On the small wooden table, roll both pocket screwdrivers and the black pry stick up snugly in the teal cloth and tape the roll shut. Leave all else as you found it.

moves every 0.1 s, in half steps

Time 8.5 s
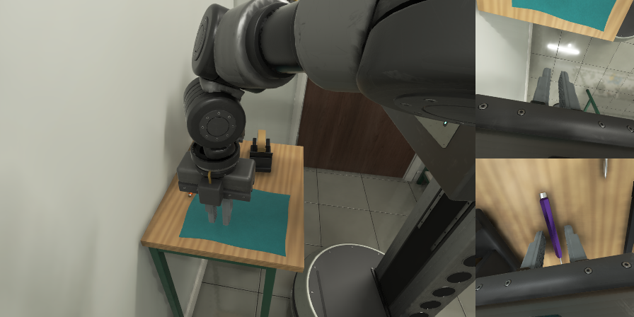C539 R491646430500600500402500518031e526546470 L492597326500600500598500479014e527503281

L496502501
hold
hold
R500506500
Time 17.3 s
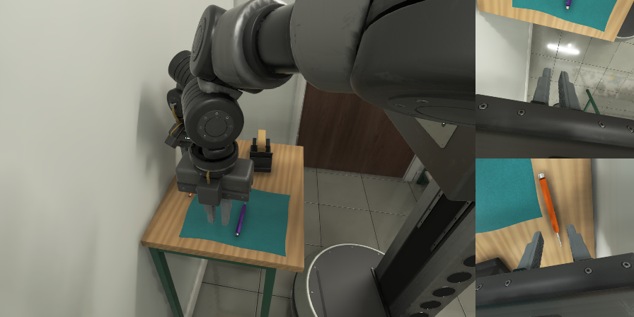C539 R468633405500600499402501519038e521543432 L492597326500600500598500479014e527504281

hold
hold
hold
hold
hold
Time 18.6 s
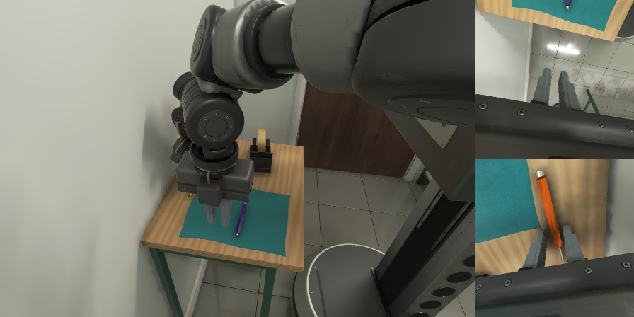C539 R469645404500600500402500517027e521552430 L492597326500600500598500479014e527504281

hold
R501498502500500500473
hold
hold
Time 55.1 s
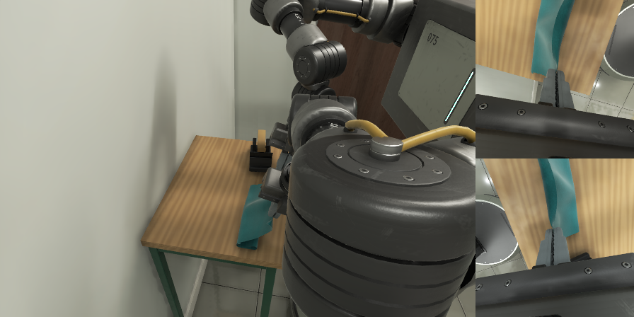C539 R528622380470594485406473520002e522528438 L522622348478594526594528481002e520534275

R554560490503500516500e506520390 L555562489503500514500
R540556492503500514500e507536406 L542558492502500512500
R528552496502500512500e509542423 L530554496501500510500
R522546496503500509500 L524548496501502510500
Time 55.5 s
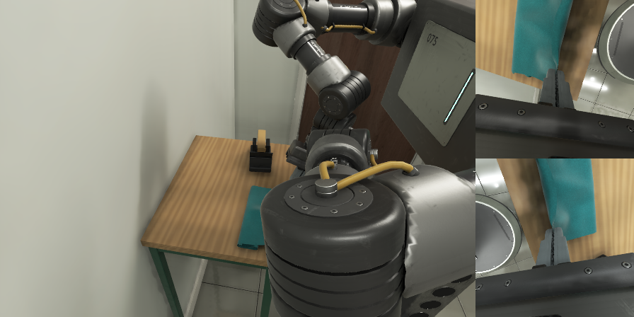C539 R536633378461591486409464519002e523534419 L530633347470591527592535481002e518546280

R514528497502500506500 L514528497
hold
hold
hold
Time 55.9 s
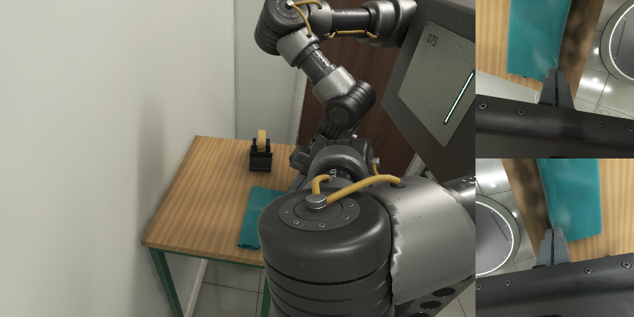C539 R537636378460591487409463519002e524537414 L531636346469591528591537481002e518551280

hold
hold
R499500498500500500520 L500500500500500500520
hold
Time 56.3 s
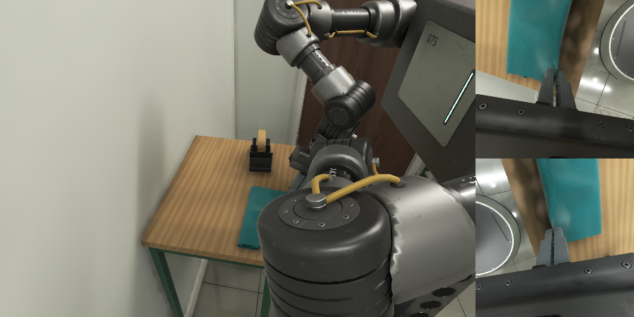C539 R537636378460591487409463519002e524537414 L531636346469591528591537481006e518551280

hold
L500500500
R501494502500500500503 L501496497
R506476506501500496500 L501476491497498497500
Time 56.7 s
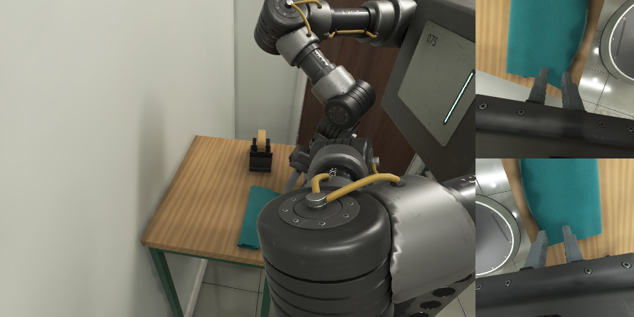C539 R537635378460591487409463519025e524537414 L531635346469591528591537481022e518551280

R503462514504502488515 L495462487492498490518
R474472524508504469500 L462472490480496473500
R437492531512506451514 L426492494469496460530
R409510536511504447500 L401508501468496458500
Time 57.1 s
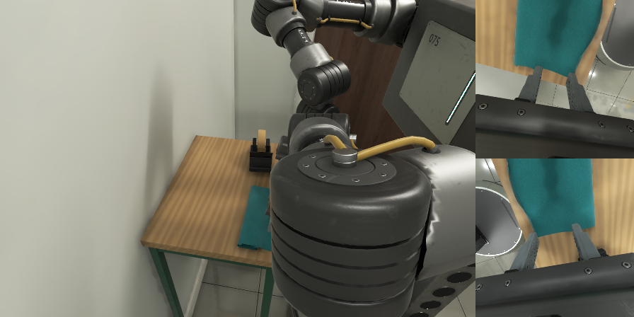C539 R530631382482598495403483520053e521532431 L522631344486598513596516479046e518540281

R403518537510502456505 L398518504473496465519e486484551
R420520531507502472500 L413520501480498479500e486492556
R443514520505502485500 L436514499488498489500e490500544
R472508510504500494500 L468508499
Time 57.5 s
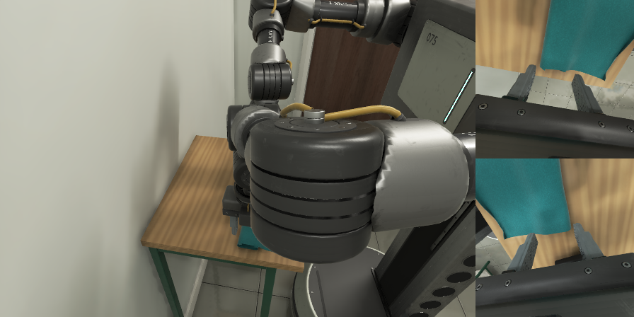C539 R516634388500600499402500521058e521535442 L506634345500600501598500480058e515538290

R489504506
hold
hold
R502502499 L502504499498500501500
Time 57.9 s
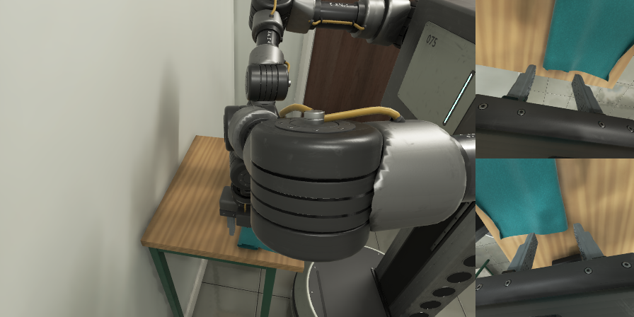C539 R515634389500600500402500520058e521535441 L505634345500600501598500480058e515538291

R503518503 L501520502
R504534505 L499536504
R503542508e499526496 L499542503
R502538506 L499538503
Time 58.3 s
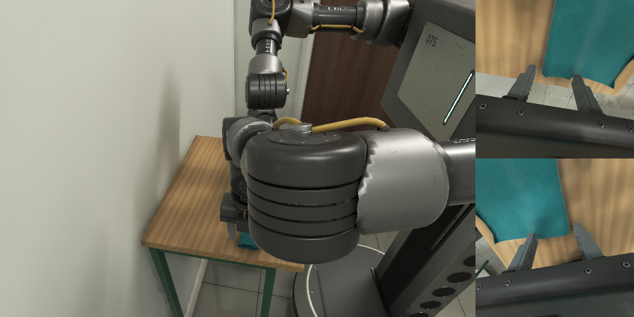C539 R515641390500600500402500520058e520539441 L505641345500600499598500480058e515542293

R501532502 L500532500
R502526499 L502526499
R502516499 L500516500
hold
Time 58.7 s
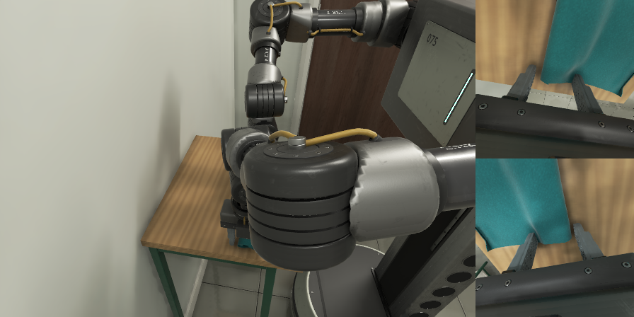C539 R516645390500600500402500520058e520543441 L505645345500600500598500480058e515546293

hold
R500500500500500500497 L502502499500500500497
hold
hold
R500500500500500500497 L500502500500500500497
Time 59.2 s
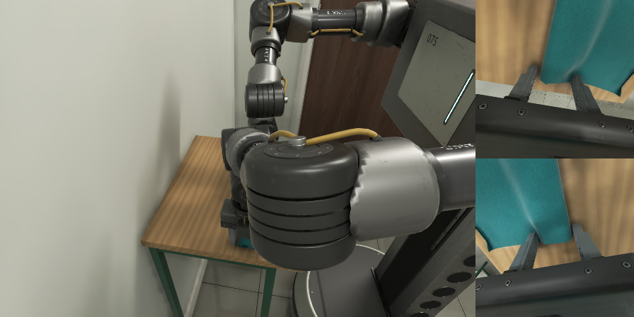C539 R516645390500600500402500520055e520543441 L506645345500600500598500480055e515546293

hold
R498500501500500500497 L500502500501500502497
hold
R500500500500500500497 L500502500500500500497
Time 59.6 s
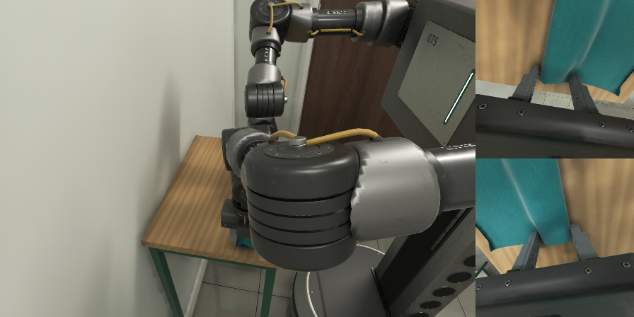C539 R516645390500600500402500520049e520543441 L506645345500600500598500480049e515546293

hold
R500500500500500500497 L499502498500500500497
hold
R500500500500500500497 L499502498500500500497
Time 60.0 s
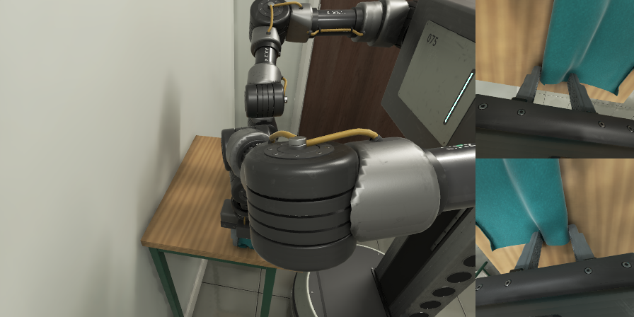C539 R516645390500600500402500520043e520543441 L506645345500600500598500479043e515546293

L500502500
R500500500500500500497 L500502500500500500497
hold
R500500500500500500497 L500502500501500502497
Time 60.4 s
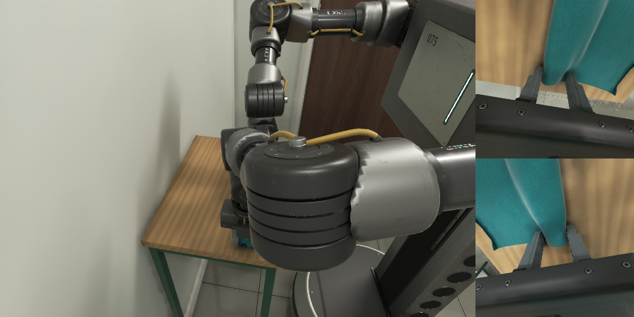C539 R516645390500600500402500520037e520543441 L505645345501600500598499479037e515546293

hold
R500500500500500500497 L500502500500500500497
hold
R498500501500500500497 L500502500500500500497
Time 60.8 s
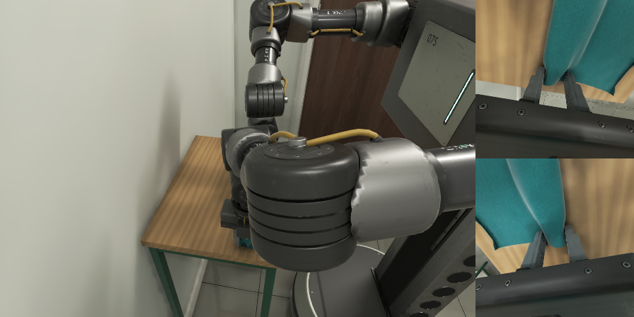C539 R516645390500600500402500520031e520543441 L506645345500600500598500479032e515546293

hold
R500500500500500500497 L499502498500500500497
hold
R500500500500500500497 L499502498500500500497
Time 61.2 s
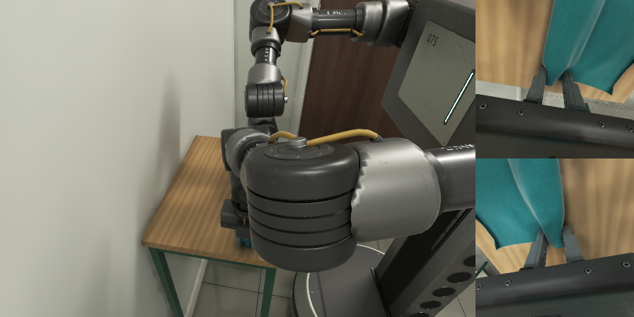C539 R516645390500600500402500520025e520543441 L505645345500600500598500479026e515546293

hold
R500502500500500500497 L500502500500500500497
hold
R500500500500500500497 L500502500498498501497
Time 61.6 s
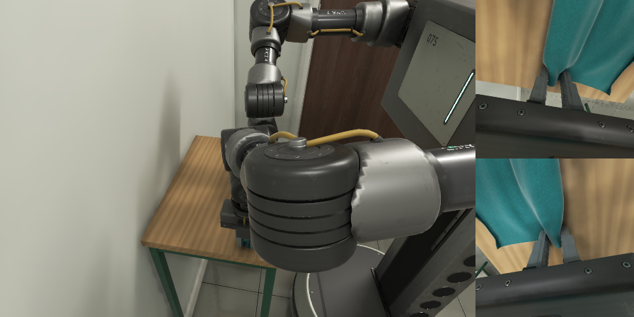C539 R516645390500600500402500520019e520543441 L505645345501600500598500479020e515546293

hold
R500500500500500500497 L500502500501500502497
hold
R500500500500500500497 L499502498500500500497
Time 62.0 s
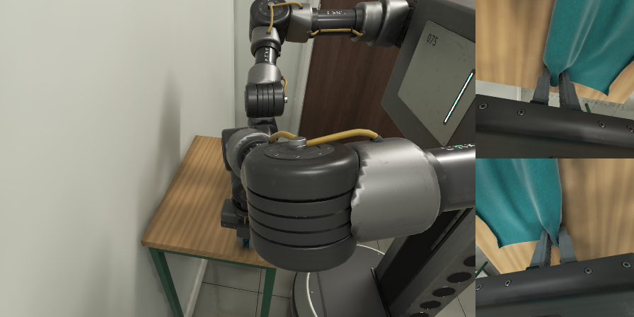C539 R516645390500600500402500520013e520543441 L505645345500600500598500479015e515546293

hold
R499500503500500500497 L499502498500500500497
hold
R500502500501500502497 L499502498500500500497
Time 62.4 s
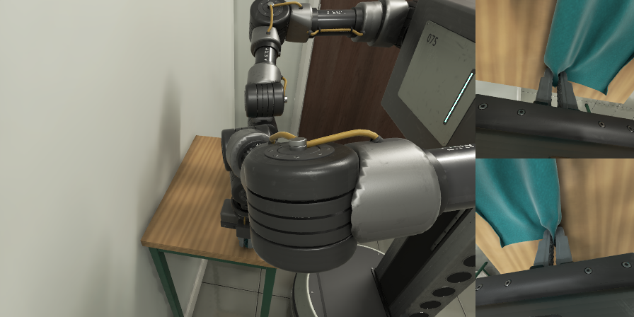C539 R516645390500600500402500520006e520543441 L505645345500600501598500479009e515546293

hold
R501500502
hold
L501502497
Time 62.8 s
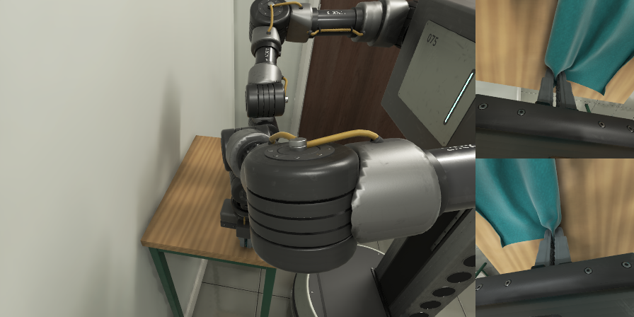C539 R516645389499600500402499520003e520543441 L505645346500600501598500479006e515546293

R501502502501500497507
hold
R501500502500500500500
hold
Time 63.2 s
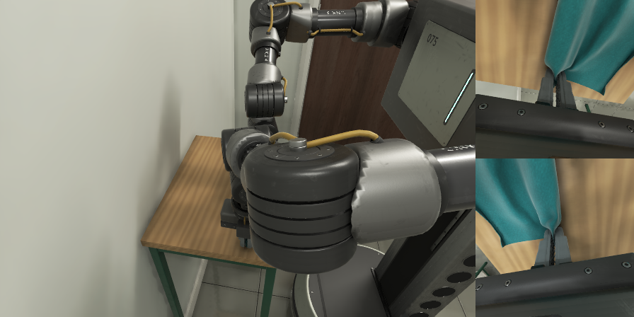C539 R516645389500600500402500520004e520543441 L505645346500600501598500479006e515546293

hold
hold
R492478503 L492478501
R482452504 L482454502
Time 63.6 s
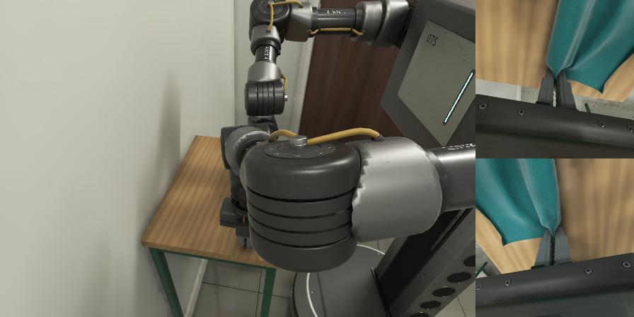C539 R515643390500600500402500520004e520542441 L504643346500600500598500479006e515546293

R462432507 L465432508
R448428510 L451426511
R433424513e506440504 L435424514e500442530
R425430516e507444495 L426430518
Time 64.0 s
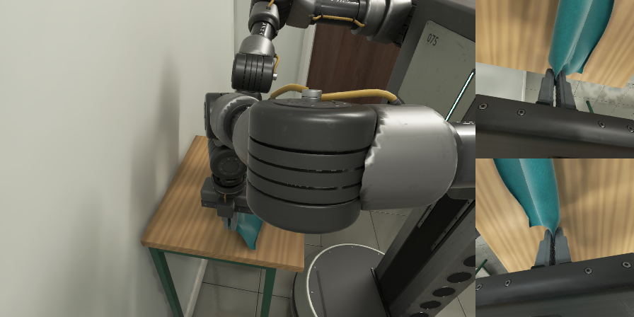C539 R504628392500600500402500520004e521532443 L494628348500600500598500479006e515536295

R417438517 L417438519
R417454517 L417454517
R415468517 L417470517
R419486518 L421486517
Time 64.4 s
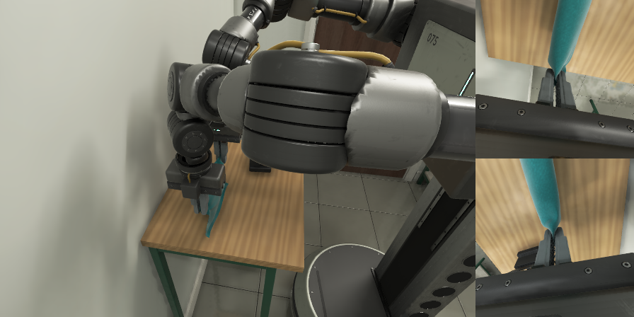C539 R487620395500600500402500520004e522526441 L478620351501600500598499479006e514530305

R449514512 L451514511
R488540502 L488540502
R526554495 L525554493
R547554490 L547554488
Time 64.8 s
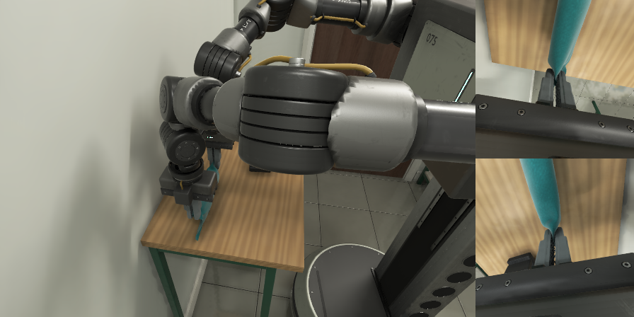C539 R486627396500600500402500520004e521531438 L476627352500600500598500479006e514535310

R561554487e496530514 L563554486
R569554486e498526511 L571554485
R572552487 L573552485e502526457
R572550487 L571548484e502522463
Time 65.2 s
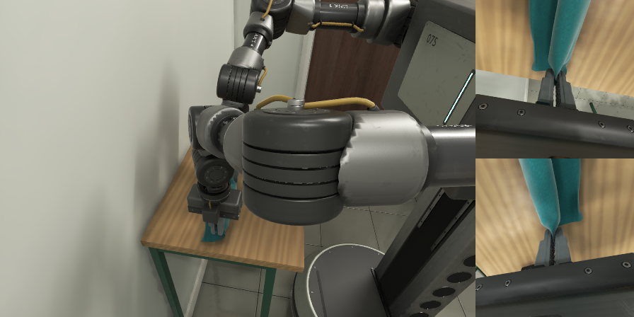C539 R499638393500600500402500520004e521536441 L490638349500600500598500479006e514541301

R564538488 L563540486e503522471
R557530488 L557532486
R549522489 L547522490
R543518491 L542518492
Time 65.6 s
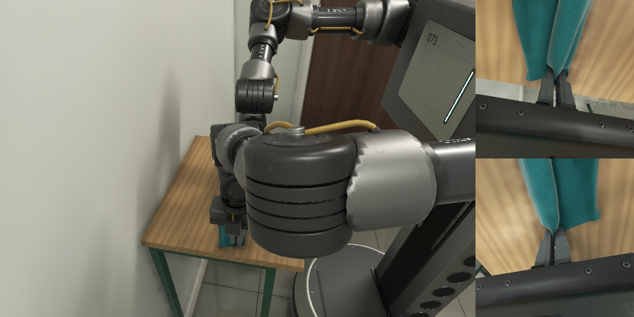C539 R510644391500600500402500520004e520541441 L500644346500600500598500479006e514545295

R526510495 L526510495
hold
hold
hold
hold
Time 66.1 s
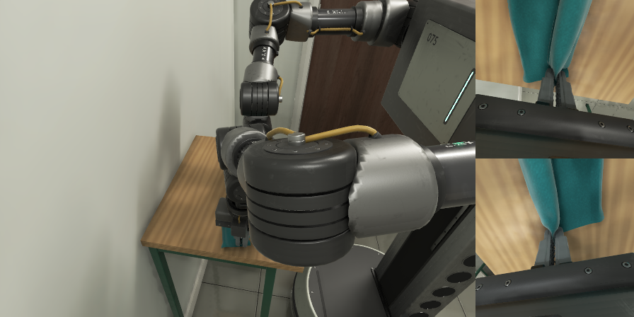C539 R512645390500600500402500520004e520543441 L503645346500600500598500479006e515546294

hold
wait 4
R501500502500500500530 L500502500500500500528
hold
hold
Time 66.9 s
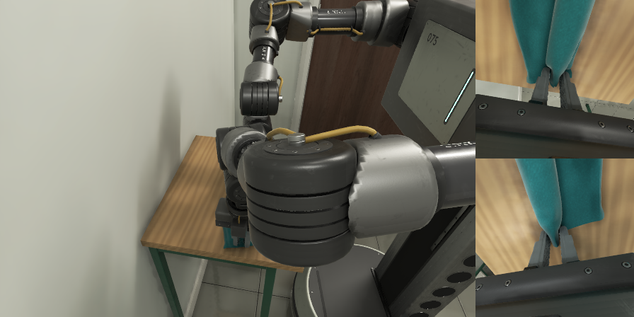C539 R512645390500600500402500520016e520542441 L503645346500600500598500479017e515546294

L502500499
hold
hold
R499492498 L498492501
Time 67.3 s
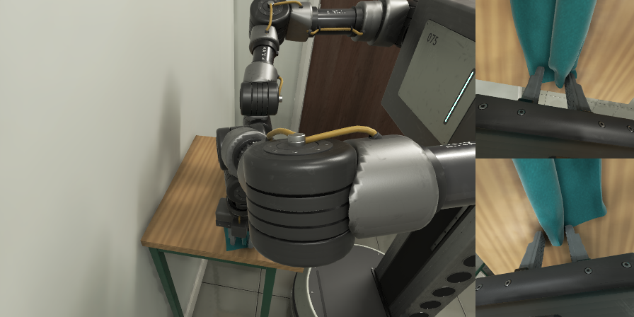C539 R512645390500600500402500520034e520543441 L503645346500600500598500479034e515546294

R497466499 L498466501
R489444498 L489444506500500500497
R461444491500500500497 L467444520
R435462483 L445462536500500500496
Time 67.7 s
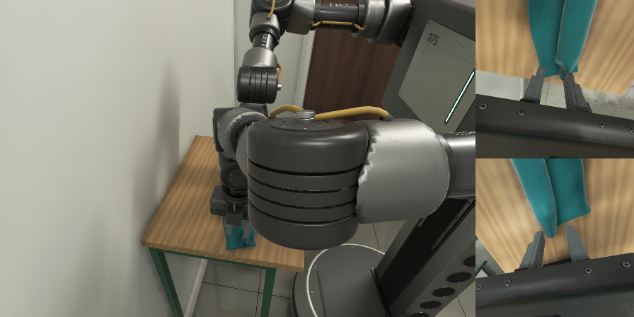C539 R507635389500600500402500520032e521537442 L499636348500600501598500479030e514540295

R424484478 L436484542
R434498481 L445498536
R464502489 L471502519
R488500496 L492500507
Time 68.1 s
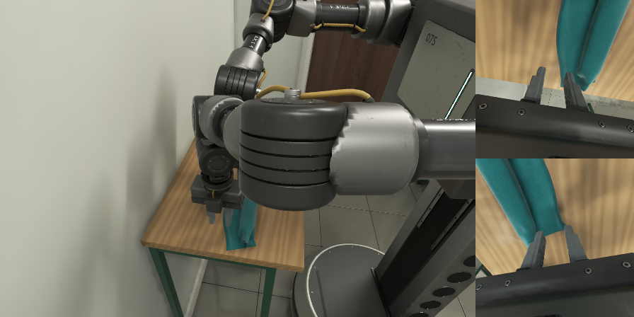C539 R496635386501600500402501520031e521537435 L490635354501600500598499479030e513540304

hold
hold
R495520504 L506520504
R489540506e499522492 L512540509e500518513
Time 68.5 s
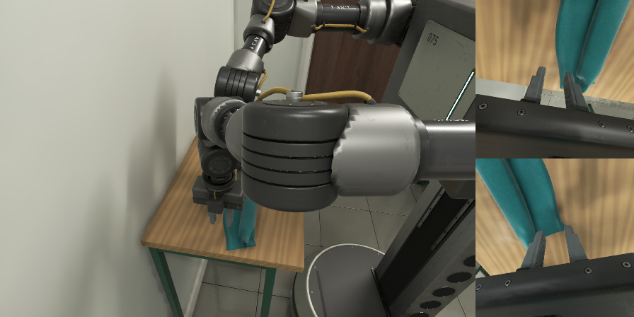C539 R496637387500600500402500520031e521537435 L491637355500600500598500479030e513541304

R489548506e497516492 L512546509e499526515
R491540505e498526494 L507538508
R495530504 L506532504
R500524500 L504526501
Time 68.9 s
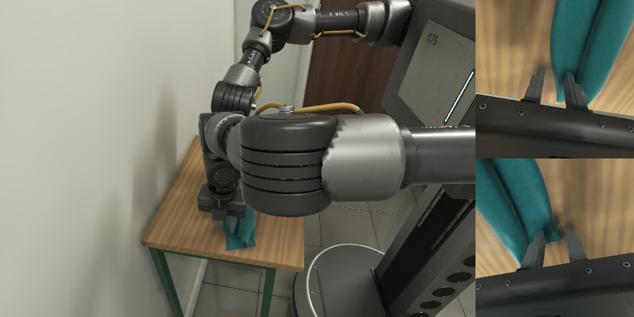C539 R495645387500600500402500520031e520543433 L492645356500600500598500479030e513546307

R504514499 L506514498
R510506499500500500488 L509506497500500500489
R514504497 L512504498
R512504498500500500479 L514504497500500500480
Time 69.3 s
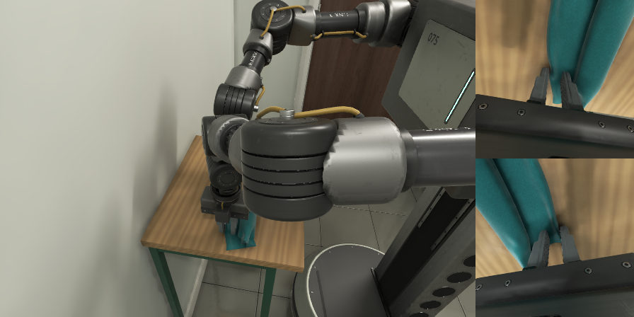C539 R497645387500600500402500520012e520544433 L494645356500600500598500479013e513547306

R510504499 L512504498
R510504499500500500497 L509504497
R508504499500500500495 L508504497
R504504501500502500506
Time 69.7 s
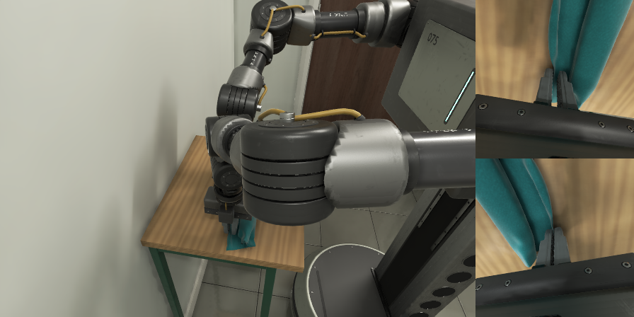C539 R498645387500600500402500520002e520544434 L496645355500600500598500479009e513547305

hold
R502504499500500500495 L502504499500500500495
hold
hold
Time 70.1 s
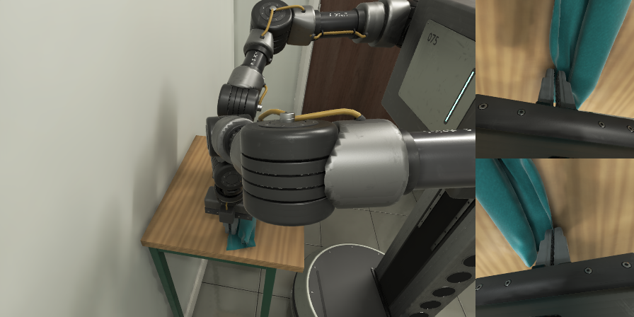C539 R498645386499600500402500520002e520544434 L496645355500600500598500479005e513547305

hold
hold
hold
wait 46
R506486498 L500490500
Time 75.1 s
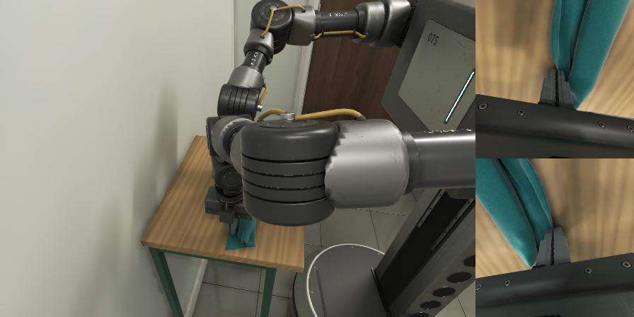C539 R498645386499600500402499520002e520544434 L496645355500600500598500479002e513547305

R512468498 L504476499
R518458496 L510466499
R528462494 L518466496
R535470492 L526474495
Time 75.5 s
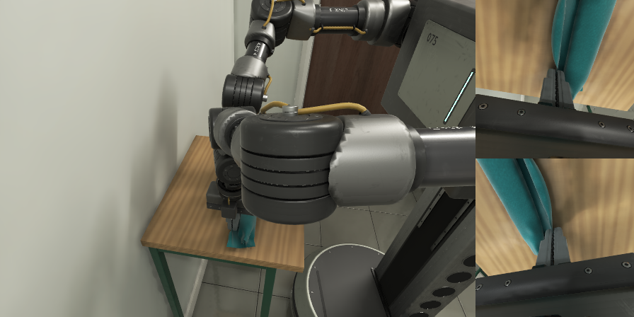C539 R501639386499600500402499520002e520539436 L498640355500600500598500480002e513543303

R539480490 L530484494
R543494489e502490493 L532494495
R543506491 L528500494
R533516492 L524508496
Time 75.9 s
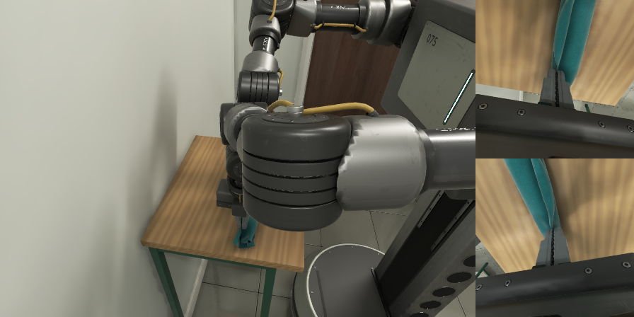C539 R510637384499600500402499520002e521537436 L504638354500600500598501479002e514542300

R520520495499500498514 L518512498499500498510
R509518497499500498510 L510510499
R506510498500500500520 L506506500500500500520
R508500497 L508502497
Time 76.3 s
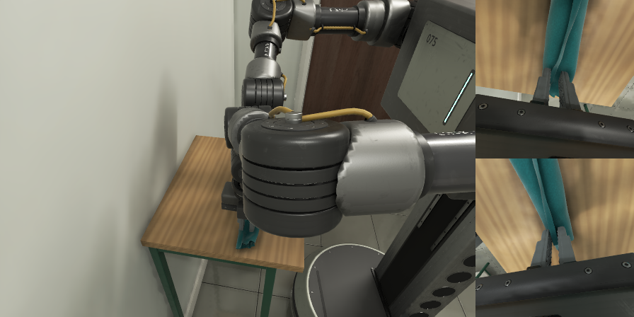C539 R512640383500600500402500520011e520540435 L506640353500600500598500479014e514544299

R514498497 L514500497e499492498
R520500497 L521500495e501494496
R526500495 L526498495
R528490494 L528490494
